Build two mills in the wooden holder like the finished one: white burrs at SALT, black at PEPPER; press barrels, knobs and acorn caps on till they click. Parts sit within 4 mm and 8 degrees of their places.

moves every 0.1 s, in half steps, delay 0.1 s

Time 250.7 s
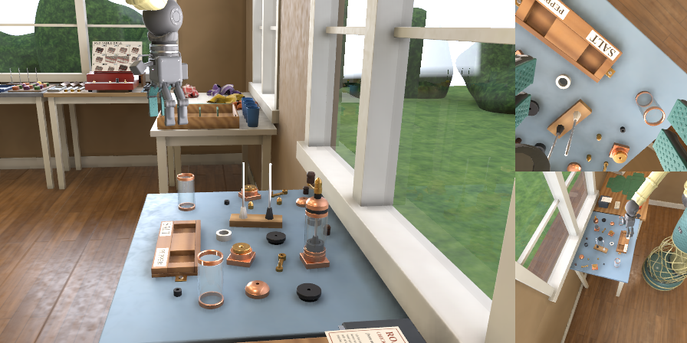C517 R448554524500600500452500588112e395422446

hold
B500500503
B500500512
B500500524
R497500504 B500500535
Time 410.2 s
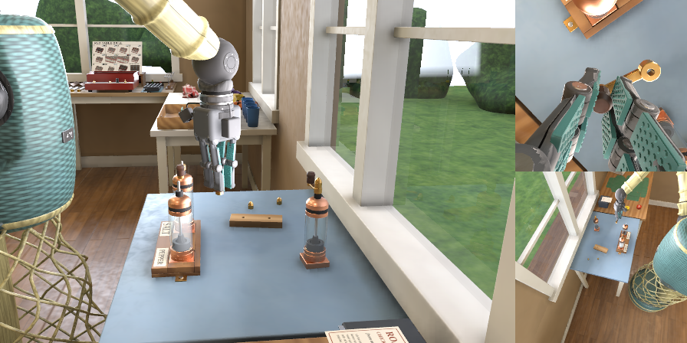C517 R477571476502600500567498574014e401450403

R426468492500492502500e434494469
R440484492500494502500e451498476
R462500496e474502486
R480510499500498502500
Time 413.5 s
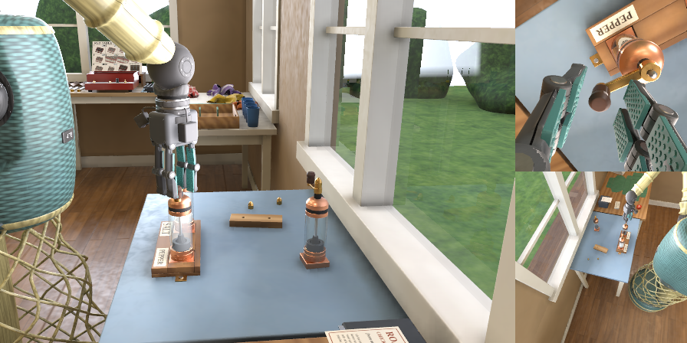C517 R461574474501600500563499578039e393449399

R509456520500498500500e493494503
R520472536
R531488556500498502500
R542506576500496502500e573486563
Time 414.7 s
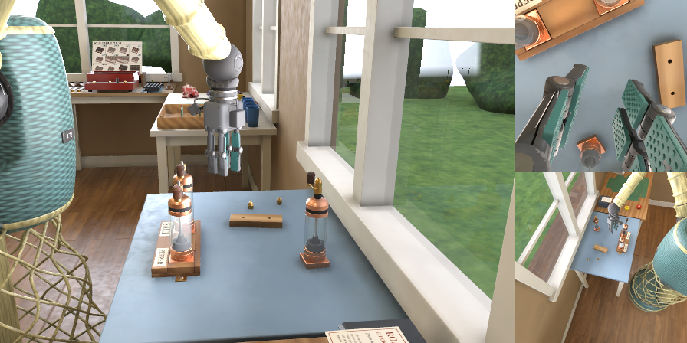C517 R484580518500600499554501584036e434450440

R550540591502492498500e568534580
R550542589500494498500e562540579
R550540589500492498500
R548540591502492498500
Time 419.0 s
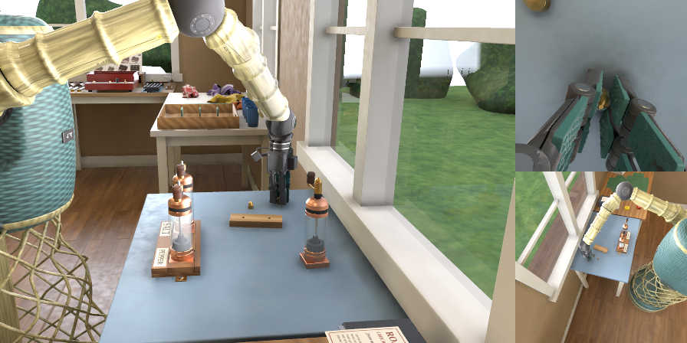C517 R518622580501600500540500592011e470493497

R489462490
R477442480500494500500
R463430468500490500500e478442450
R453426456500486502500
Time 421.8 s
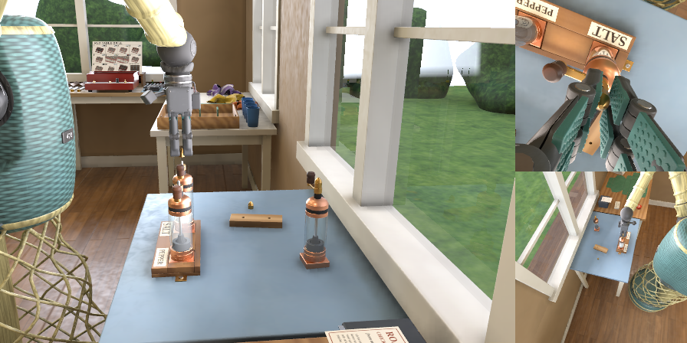C517 R456572523501600500482500598011e426450426

R500522500
R500516500
R500514502
R500512502
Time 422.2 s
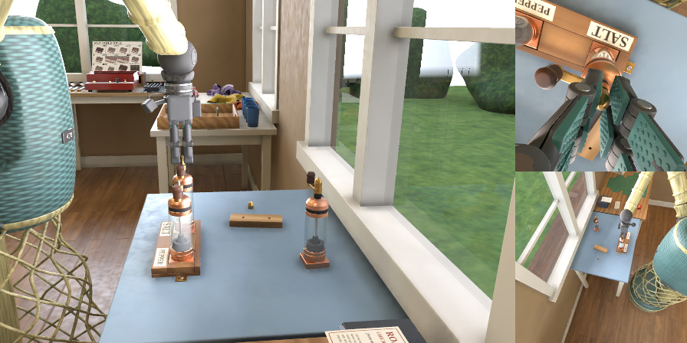C517 R456575523501600500482500598011e428451428

R498514500
R500520498
R500522498
R500522500
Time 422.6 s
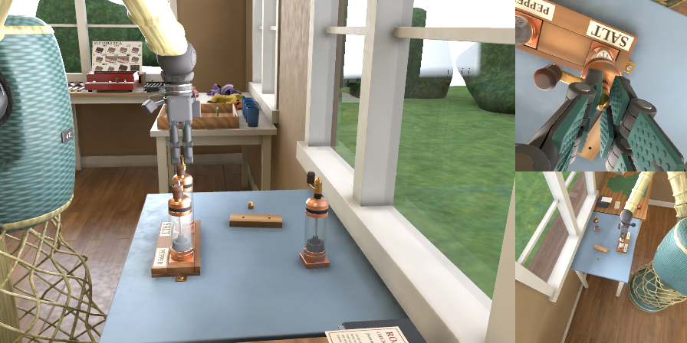C517 R456576523501600500482500598011e428450428

hold
hold
hold
R500510498
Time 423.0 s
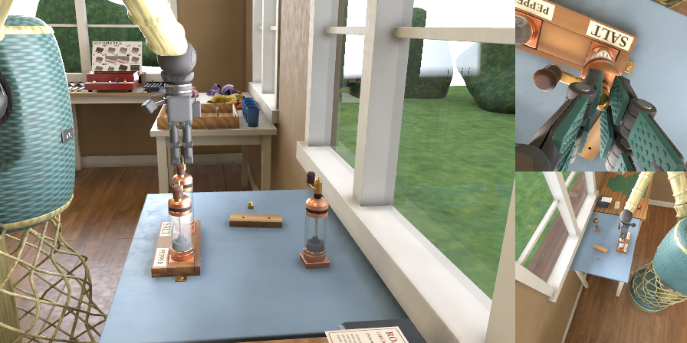C517 R456576524501600500482500598011e428450429

R500498498e502506490
R500488500
R498480500
R498482502
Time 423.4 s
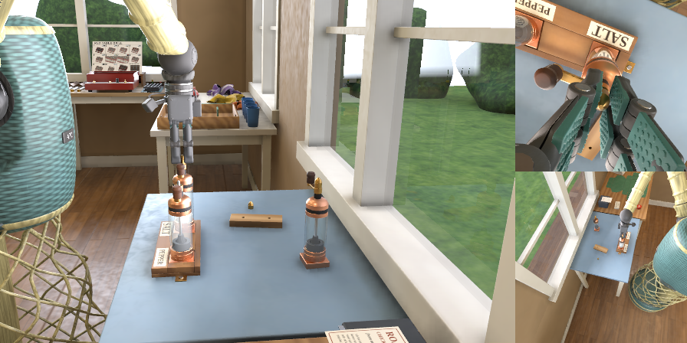C517 R456574523501600500482500598011e427450427

hold
hold
hold
hold
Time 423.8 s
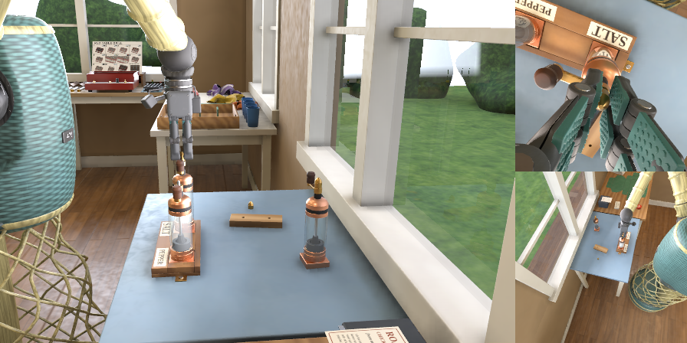C517 R456573523501600500482500598011e426450427

R497506504500496500500
R497512504500494500500
R500514502
R500510500502498500523
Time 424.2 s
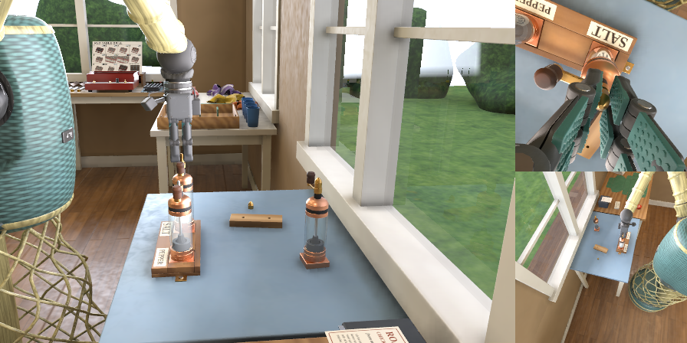C517 R456575524501600500479500598011e428451428

R498506500
hold
hold
R502496502
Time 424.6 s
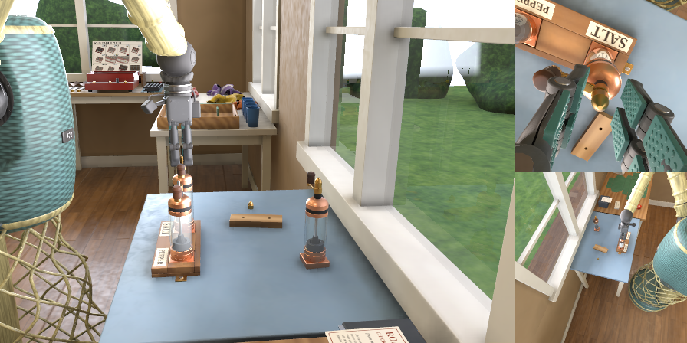C517 R455576524501600501478500598034e428451427

R500480500500504500500
R500464500500506500500e481490491
R505458507e485492493
R514462516e495494505
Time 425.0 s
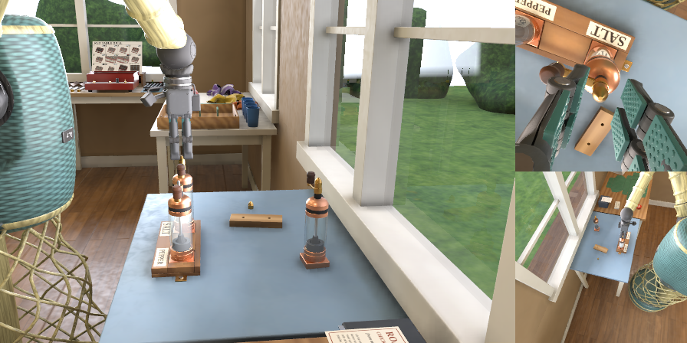C517 R456569524501600501481500598034e425449426

R531478535e516498527
R546492554e536502551
R560510569e553510570
R568524578e564518581
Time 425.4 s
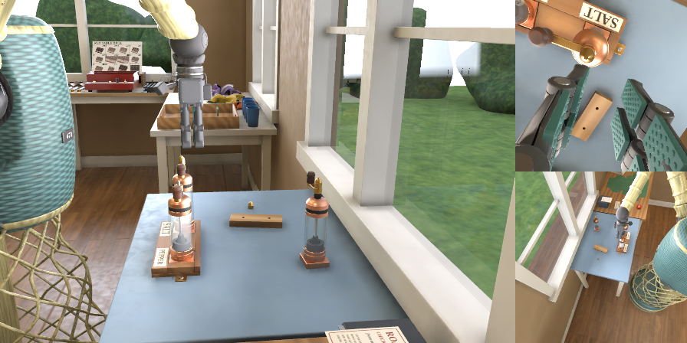C517 R465567534501600500481500598034e432450435

R570536580500500500500e567526586
R568544578e565532586
R567552574e564538581
R563560571e560544579
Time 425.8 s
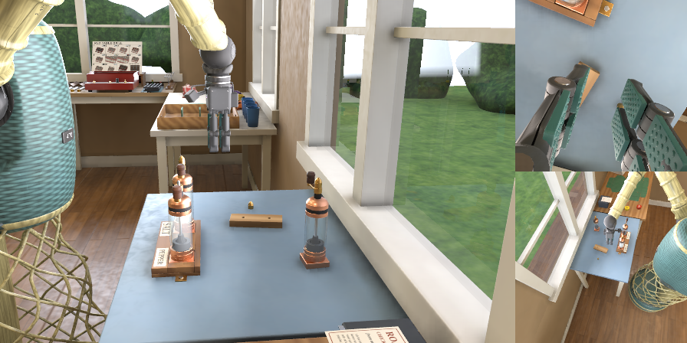C517 R480576551500600500481500598034e446457454

R560568569e556548576
R556574564e554554576
R551582557e551558569
R544590550e546562564
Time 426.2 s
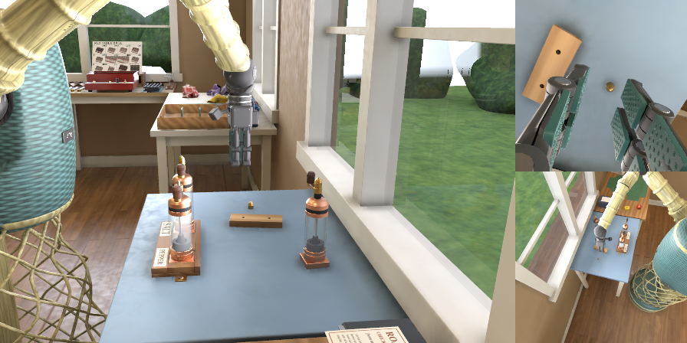C517 R492591565500600500481500598034e458468470

R533592536e540560555
R520588524e532552542
R510570512e524540528
R503548505
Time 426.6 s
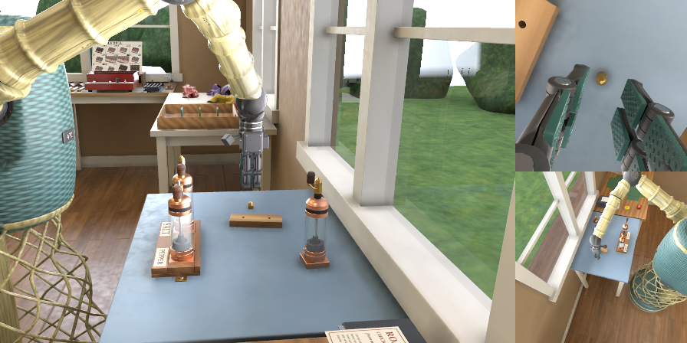C517 R497609571500600500481500598034e466480480

R500524498
hold
hold
hold
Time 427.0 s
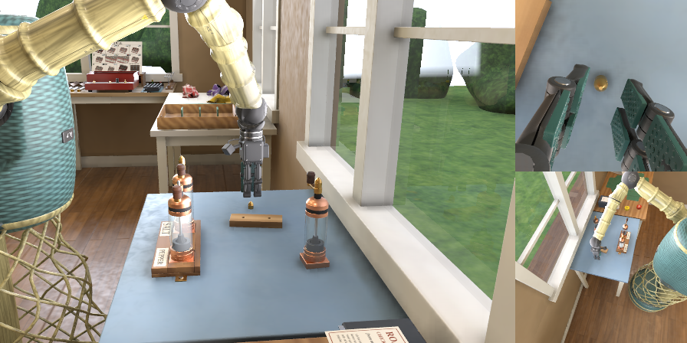C517 R497612571500600501481499598034e466481481

R500514500
R500530500
R500538500
R500536500500502500500e511524508
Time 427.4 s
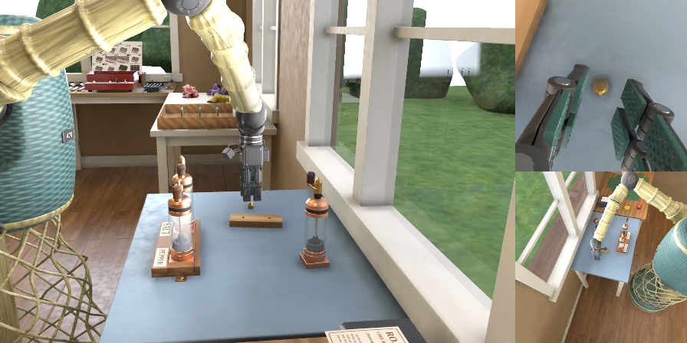C517 R497617571500600501481499598034e467484483

R500530500
R500522500
hold
hold
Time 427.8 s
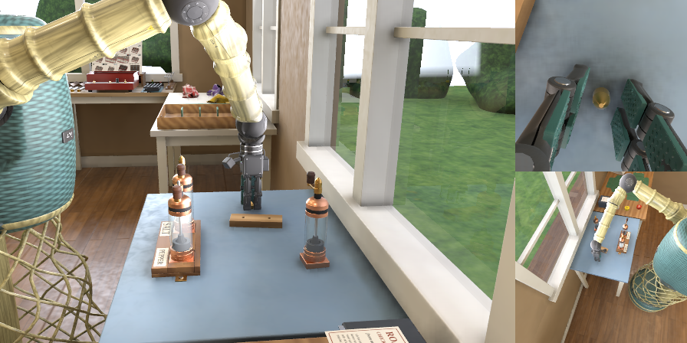C517 R497622571500600501482499598034e469487484

R500498500500500500466
R500500500
hold
hold
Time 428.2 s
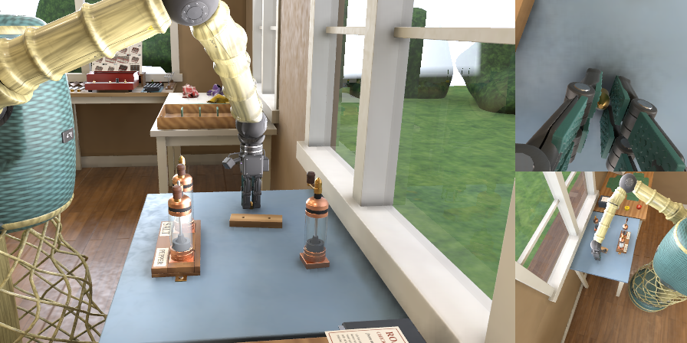C517 R497622571500600501482499598011e469487484

hold
hold
R498482498
R497462491
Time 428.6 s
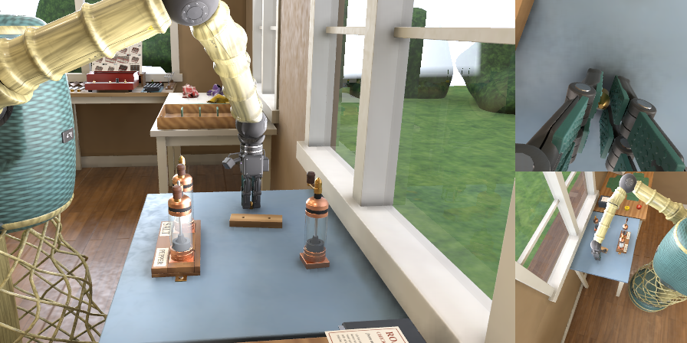C517 R497621571500600501482499598010e468486483

R496444477
R490436460e478460448
R488432439e473456429
R484438422e467456418
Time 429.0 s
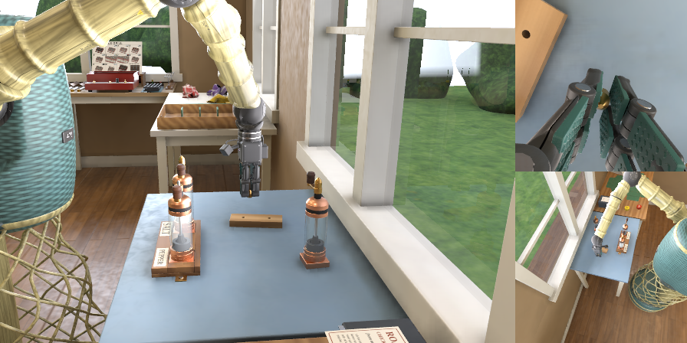C517 R495608563501600501482499598010e463477473

R482444414e463456415
R478450411e460460412
R478452411e457464414
R474454411e453468413
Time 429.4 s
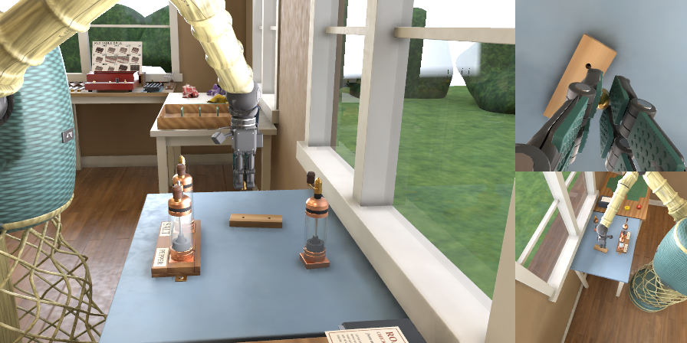C517 R491597544501600501482499598010e455468454

R472452410e448468412
R468454412e443472414
R464456413e439474413
R461454415e435478414
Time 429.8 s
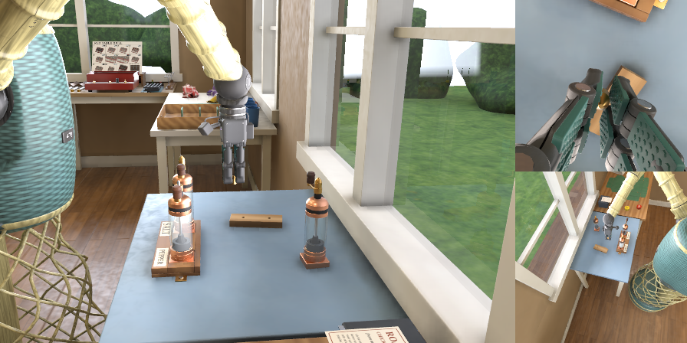C517 R484587525501600501482499598010e442461435

R457454416e431480416
R453454417e427484417
R450454421e423486416
R448454423e418492418
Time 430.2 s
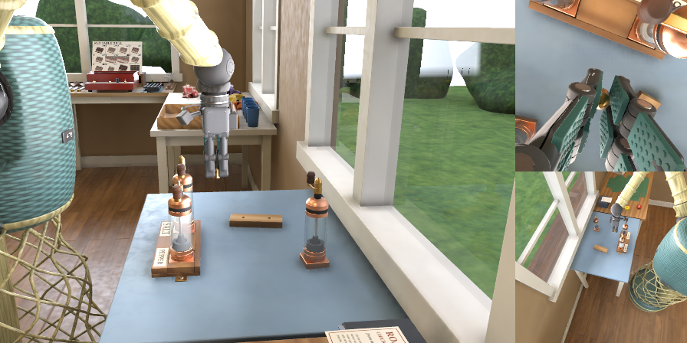C517 R475577507501600501482499598010e426458416

R448458423e414498419
R448462424e414504421
R452472433e424508433
R460482447e440512448
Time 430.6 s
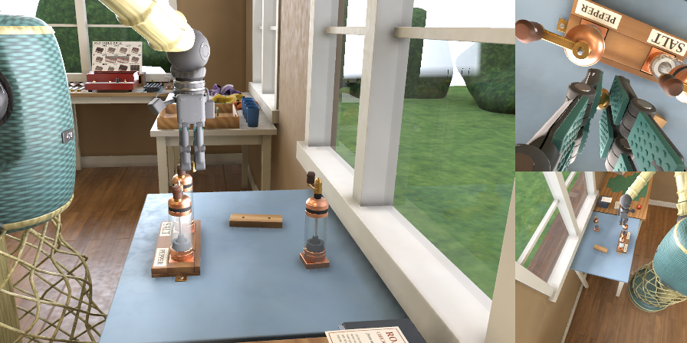C517 R464569491501600501482499598010e408458399

R473498465
R487508480
R495510493
hold
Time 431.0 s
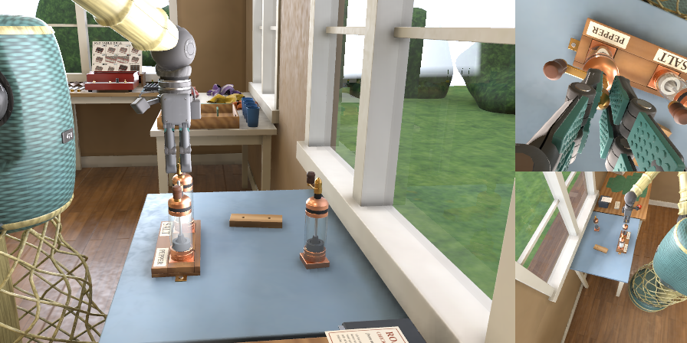C517 R460569486501600500482500598010e402460394

hold
R500498500
R500500500
R500510500
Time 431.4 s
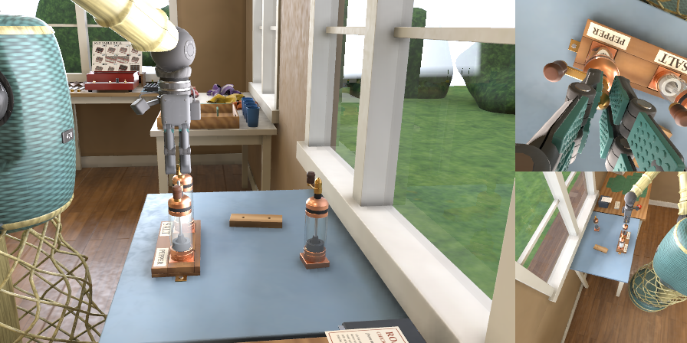C517 R460569486501600500482500598010e402460394

R500522500
R500524500
R500522500
R500516502
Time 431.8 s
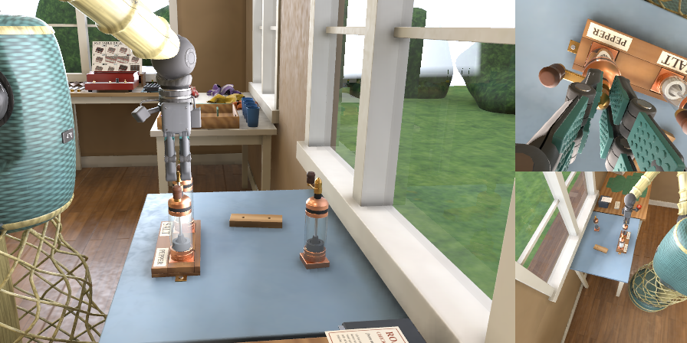C517 R460574486500600500482500598010e405461395

R500512502
R500510502e507508497
R500516500
R500520498
